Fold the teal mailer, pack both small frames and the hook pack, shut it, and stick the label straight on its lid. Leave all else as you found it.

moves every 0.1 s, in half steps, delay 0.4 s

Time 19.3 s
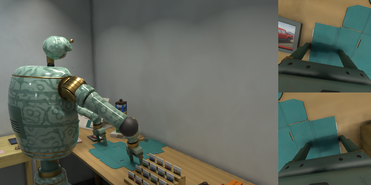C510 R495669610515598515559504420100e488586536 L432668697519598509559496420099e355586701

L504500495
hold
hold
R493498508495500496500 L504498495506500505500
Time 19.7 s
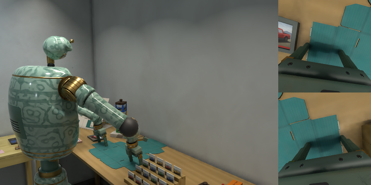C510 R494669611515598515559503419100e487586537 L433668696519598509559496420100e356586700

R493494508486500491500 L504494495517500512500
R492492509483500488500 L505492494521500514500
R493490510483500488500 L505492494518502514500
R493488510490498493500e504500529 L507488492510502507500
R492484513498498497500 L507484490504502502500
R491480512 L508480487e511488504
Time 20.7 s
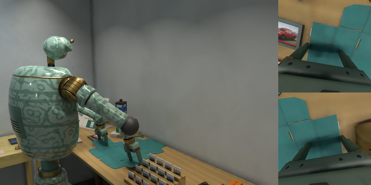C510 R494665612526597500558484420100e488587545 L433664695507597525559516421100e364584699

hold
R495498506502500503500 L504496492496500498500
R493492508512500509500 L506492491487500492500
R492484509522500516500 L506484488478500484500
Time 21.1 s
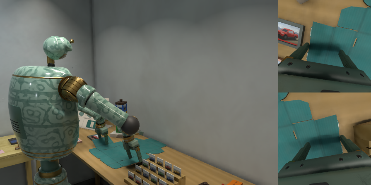C510 R493663613526597500558484420100e489586545 L434662694507597525558517421100e364583699

R492478509524500519500 L506480488476500481500
R492478509524500519500 L506480488473500480500
R492478509527500520500 L506480488473498480500
R492478509528500521490 L508478487473498480490
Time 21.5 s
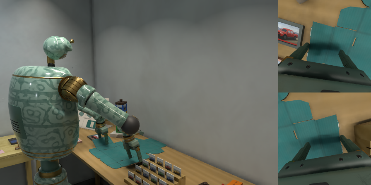C510 R493662613522597504559490420100e489585542 L434661694510597520559510420100e361582701

R490480510528500521500 L508480487472500479500
R485482514528498521500 L510482480470500477500
R488490511519500516500 L508494484479500486500
hold
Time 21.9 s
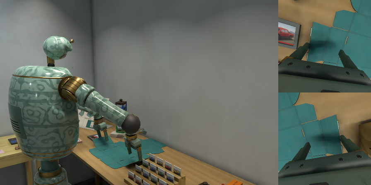C510 R492657614510597522559512420100e490580532 L435656693523597503559488420100e352581704

L508504487
hold
hold
hold
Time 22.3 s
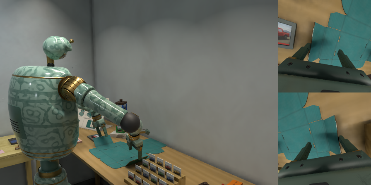C510 R492653615501594535557528423091e490578527 L435652693533594491557472423092e347580705

R488498511502500503500 L508500484496500498500
R485492514498500501500 L511494482500500500500
R485492516497500500500 L512494479501500502500
R485494516496500498500 L512496479502500503500
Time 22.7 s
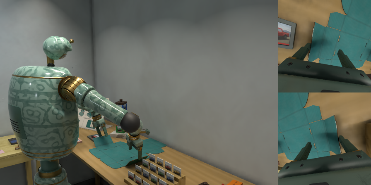C510 R492653614501594534557528423091e490578527 L435652693532594491557473423091e347580705

R485498516495500496500 L513498480505500504500
R490502513492500493507 L511500484506500505507
R502512493488500491500 L495512504510502507500
R521522472487500490508 L479524528516500511500
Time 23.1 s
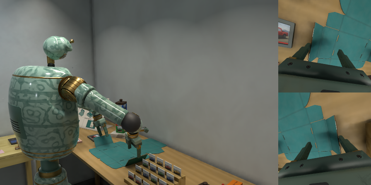C510 R490652617503595530557523421091e490579531 L436651691529595495558478422091e351580705

R524530465487500490500 L472530533513500510500
R520538470490500493500 L476536528510500507500
R514542479492500496500 L481542522506500505500
R511544484495500496500 L488544514505500504503
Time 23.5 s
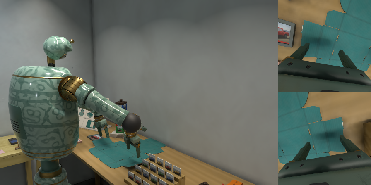C510 R492654615510597522559512420100e490580534 L435653692523597503559489420098e354580704

R504544492 L494544505
R500540497 L498540501
R500524500 L499524498
hold
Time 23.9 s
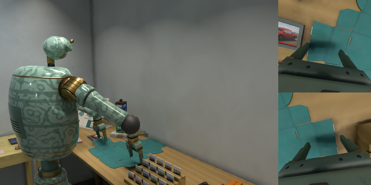C510 R495663610514598515559504419100e489583534 L432662697518598509559496420101e354583703

L500500500
hold
hold
R493498508 L507494500499502498500
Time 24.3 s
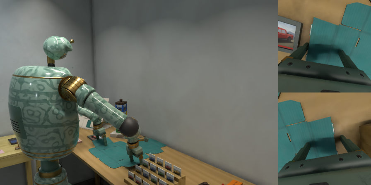C510 R495669610514598515559504419100e488585535 L431668697518598509560496420101e355586701

R488496514501502502500 L512488499496504498500
R486490515504502502500 L510480497495502496500
R488484514505502504500 L506474495492500493500
R492476509509502506500 L507470492488500491500e485484514
R493468508512500509497 L506468491484500489493e482482513
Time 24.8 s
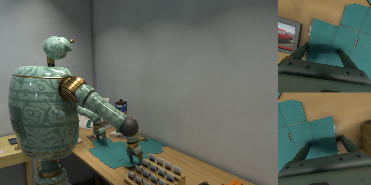C510 R494669611514598515558504419100e487586536 L433667697519598508558495419101e355585701

R492464509517498512500 L506466488479500486500
R491462512521500514475 L508468487479500486466
R488472514517500512500 L511484484491500494500
R486486521508500507478 L512502483505500504482
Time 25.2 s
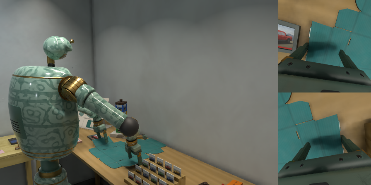C510 R492664614510597521557512419097e488584534 L434661696525597500558485420100e352582704

R491506514491500494500 L509514488516500511500
R496518505478500484478 L503520498522500516480
R502524496473500480500 L495522506526500518500
R508524491474500479500 L491522512525500516500
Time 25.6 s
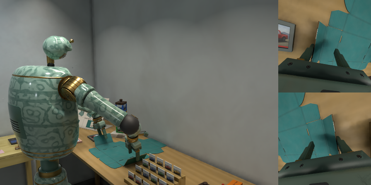C510 R490658617502595532556525421050e489581531 L436657693530595493557477421048e351581704

R507516492482500486500 L495514506516500511500
L498504501
hold
hold
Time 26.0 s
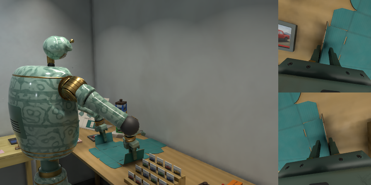C510 R490662616514598515558504419029e488586540 L435661694518598509558497419028e358583702

R500500500500500500472 L500500500500500500472
Re506494501
hold
hold
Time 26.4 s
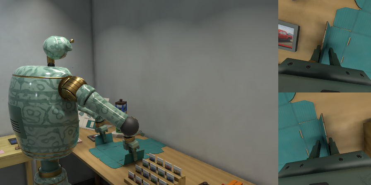C510 R490663616516598512558500419029e488586541 L435662694516598512558500419028e359583701

hold
hold
R498482501 L502482499
R495464506 L505464494
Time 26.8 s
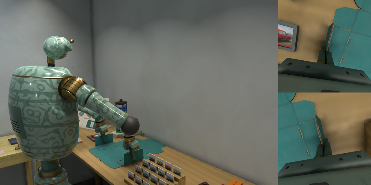C510 R490663616516598512558501419002e489585541 L435662694517598511558499419002e359583701

R491456512 L510458487
R488458517 L512460483
R486460521 L518460477
R486468521 L516468478
R498500501 L503498498
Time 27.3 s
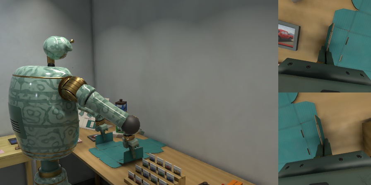C510 R490658617516598511558500419002e490584542 L436657693516598512558501419002e360581703

R511528482502500499514 L488528517499500498514
R511526482 L488526517
L495508506
R502500499 L498500501
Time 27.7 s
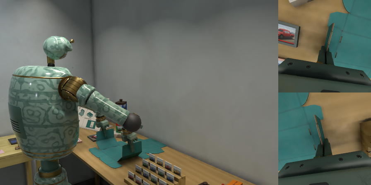C510 R487651621516598511558500419002e491583544 L438650690516598512558501419002e361579703

R500496500501500502524 L499496498500500500524
R496478505506500505500 L504478492495500496500
R491460514510500507509 L511460484490500493510
R477468530509500506500 L522470469492500493500
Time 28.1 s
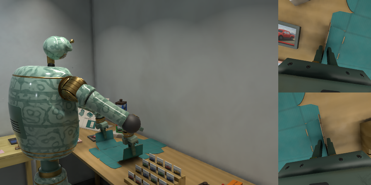C510 R489656618517598512558500419017e490583542 L437655692516598512558500419016e360580703

R466492545 L532492456e534500489
R464514549499500498500 L536514451501500502500
R468528544495500496500 L534528455502500503500
R474540535495500496500 L525540464505500504500
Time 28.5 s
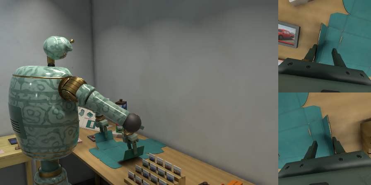C510 R488650620513598517558506419050e491582541 L438649690520598507558495419051e359579704

R479546526495500496500 L516544475508500504500
R488544514495500496500 L509544486505500504500
R495538506 L502540493
R497522502 L499524498
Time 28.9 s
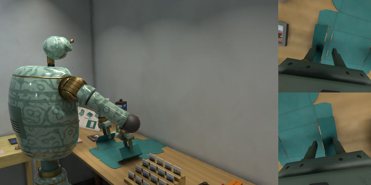C510 R481654630515598515558504419050e488588553 L445653680518598509558496419051e369582698

R499500498500500500493 L499500498500500500493
R500458497 L498456501
R501420494501500502506 L496418501
R484414482e528462481 L477414490497500500505
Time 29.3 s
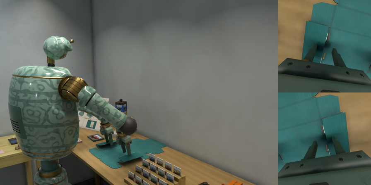C510 R479663632517598512558500418050e485592557 L447662678516598512558500419051e372586694

R462428466501500504525 L456430475496500501526
R443456448500500507500 L432456463493500500500e458476531
R432482433500500507530 L416480458491500502530
R435510424502500506500 L408510464493500500500
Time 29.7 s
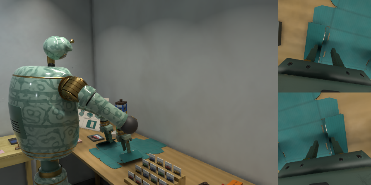C510 R479652631516598512558501419049e489586555 L446651678516598512558500419044e370580699

R448528427502500503500 L412530473
R470522453 L444522485
R490508483
hold
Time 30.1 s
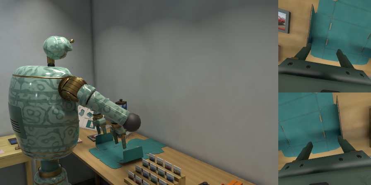C510 R466644620512598514558504419100e490585545 L431643670517598507558496419100e359578704

hold
R499540498 L498540497
R499580496 L498580494
R500590493 L498590494
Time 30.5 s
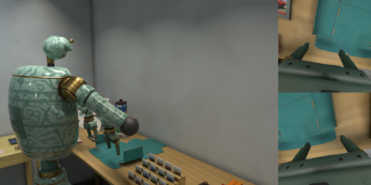C510 R461648611511598514558505419100e488586540 L421647667517598506558495419100e353579705

R501578494 L498580494
R499554498 L500554493
R495528504 L501528494
R492510509 L504512489
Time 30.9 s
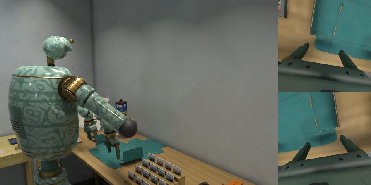C510 R461659611511598514558505419100e485591539 L421658667516599506558496419100e353586701

R490504513 L509504486
R490502513 L509502486
R493498510502500503500 L505500494500500500500
R493496510495500496500 L504496495508500507500
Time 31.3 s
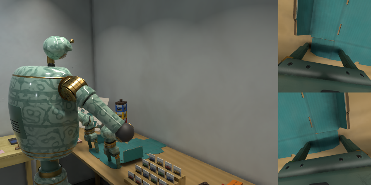C510 R460669611512598514558504419100e482594540 L422668666516598506558496419100e354590698

R493492510484500489500 L505494494517500512500
R493490510480500487500e494512552 L507492492520500513500
R493490510484498489500e496508548 L507490492518500511500
R491488512492498493500 L508488491510500507500
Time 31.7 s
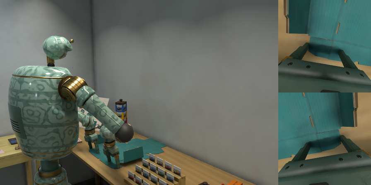C510 R460669611513599511558502419101e481595543 L422668664515599508558498419101e357590697

R490484513 L510484490
R490480513 L509480488
R490476513505500504500 L509478486
R489474516508500507500 L511476484491500494500
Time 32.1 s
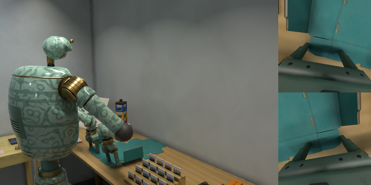C510 R460667612523597498557485419101e481597552 L422666664505597522558515420100e364591694

R488476517512500509500 L512476483487500490500
R490484513510500507500 L509486486
L506496491e501494504
hold
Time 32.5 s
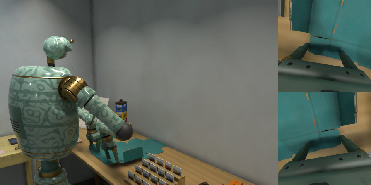C510 R458662614523597498557485420101e481596553 L424661663504597523558516420102e366589695

hold
R509516488505500504500 L490516513495500496500
R521532472508500507500 L478532527491500494500
R520544473513500510500 L479544526484500489500
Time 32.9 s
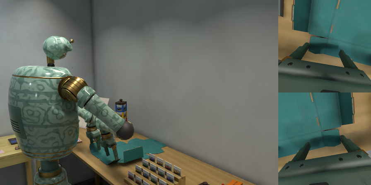C510 R457659615520598502558489419101e482595552 L425659661507598519558511420101e365588696

R509542486520500513500 L490542513482500486500
R496522501516500511500 L500524497486500488500
R491500512509500506500 L508500487492500493500
R491484514508500504500 L510482487494500495500
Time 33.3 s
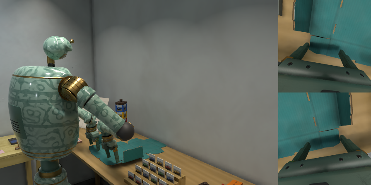C510 R460664611517598505558494419100e482594544 L422663665510598515559506419100e358589698

R491472512509500506500 L509472488491500494500
R491464512514500509500 L509464488486500491500
R490460513518500514481 L509460486481500484481
R488462514522500516500 L511462484478500484500
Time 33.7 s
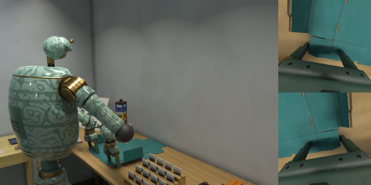C510 R460668612511598515558506419100e482594540 L422667664517598506559495419100e354590698

R484468519521500514460 L516468478479500486461
R478486531510500503463 L523488470496500491500
R473506540498502491472 L528508461510500497478
R466520545501502494500e481536554 L532522453506498498500
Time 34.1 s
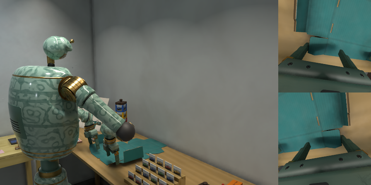C510 R458660614503597526557519420084e484590534 L424659662525597495558481421082e349587701

R466528545508500504494 L532528453494498495494
R477536532510500507500 L522534466490500493500
R485536516508500504500 L511538482492500493500
R494524505504500502500 L502530493
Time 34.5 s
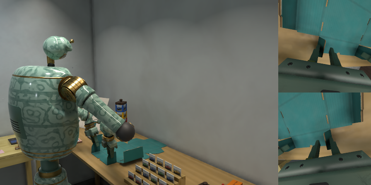C510 R453659622502595531556524421031e482595541 L429658655530595493556476421030e354591697

R500502503 L500508500
R508464501495500496500 L503464508504500502500e512478516
R518428501490500493509 L508428517509500508509
R540422507485500494500 L519424536510500513500
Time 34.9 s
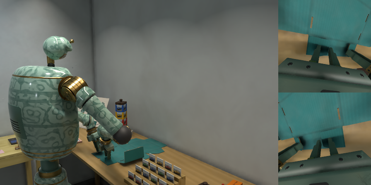C510 R448666628499593537555531423025e478598543 L434665649534593488556470423024e355595693

R559434516484500495510 L534434552510502513511
R571446522482498496500 L545444564508502514500
R578454524483498498513 L548454567509500516513
R582464523486498495500 L548464571510500513500
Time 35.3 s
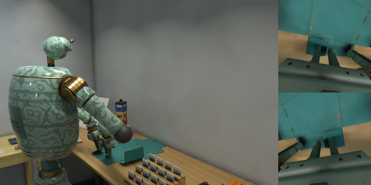C510 R451656628502595532556525421034e483594547 L435655651530595492557475422033e360589697

R587472522490500493515 L551472574510502507515
R591484522493500490500 L549484578510500503500
R593496520497500490515 L547496582509500498514
R593506520500502490500 L548506581509500496500
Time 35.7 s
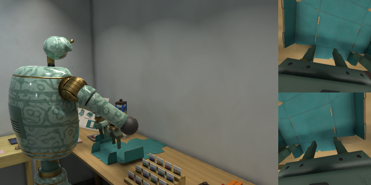C510 R467645633504598520558514419057e489586554 L445644665520598498558487420057e370579699

R591514522501502492513 L548514581508500497514
R588522521 L549524578506500498500
R580528520 L544530569
R548520514 L526520541
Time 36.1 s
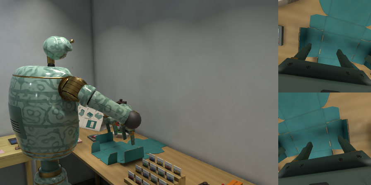C510 R487643638511598516558507419087e491582558 L455642682518598505558493419086e377576697

L508506514
hold
R499498498
hold
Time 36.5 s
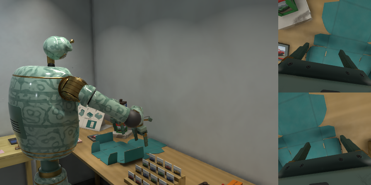C510 R505648642513598516558506419100e490583562 L466647698519598507558495419100e385576691

hold
R500540500500498500500 L499540498500498500500
R500578500 L498578497
R501590502500498500500 L498590497500498500500
